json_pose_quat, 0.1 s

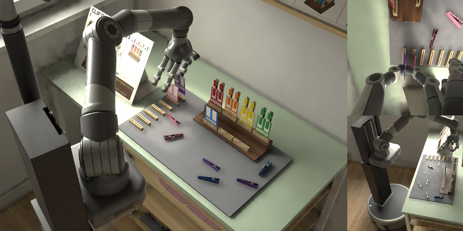R 595 409 148, 0 0 -100, -98 -21 0, 0, tips 0 -11 175, 30 113 167, 0 8 177, -30 112 167. Base. Camera -231 -852 1361, 38 61 -69, 84 -54 0
{"arm": {"position": [0.595, 0.409, 0.148], "rotation": [0.002, -0.778, 0.628, 0.001], "gripper": 0.000, "thumb": [0.000, -0.011, 0.175], "index": [0.030, 0.113, 0.167], "middle": [0.000, 0.008, 0.177], "ring": [-0.030, 0.112, 0.167]}, "base": [0.000, 0.000, 0.000]}

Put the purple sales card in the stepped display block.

{"arm": {"position": [0.586, 0.384, 0.190], "rotation": [0.003, -0.780, 0.626, 0.006], "thumb": [0.000, -0.005, 0.172], "index": [0.030, 0.106, 0.171], "middle": [0.000, -0.001, 0.173], "ring": [-0.030, 0.105, 0.172]}}
